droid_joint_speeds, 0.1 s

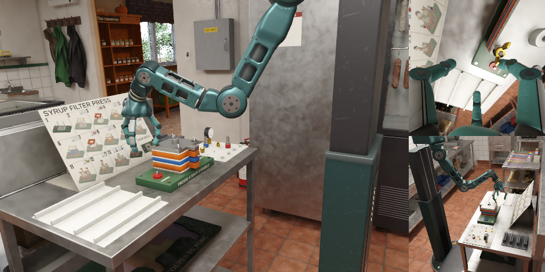R joints -27 21 97 -19 -82 -153, 512 180 133, 0 0 -100, -100 6 0, 88, tips 0 -53 152, 44 26 153, -46 26 152. Torso joints 831. Base. Camera -231 902 435, 53 -80 -27, -84 -54 -4

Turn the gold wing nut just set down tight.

[-0.02, 0.27, -0.45, -0.24, 0.05, 0.33, 0.40, 0.000, 0.000, 0.000, 0.000, 0.000, 0.000, 0.000, 0.000, 0.000, 0.000, 0.000, 0.000, 0.00]
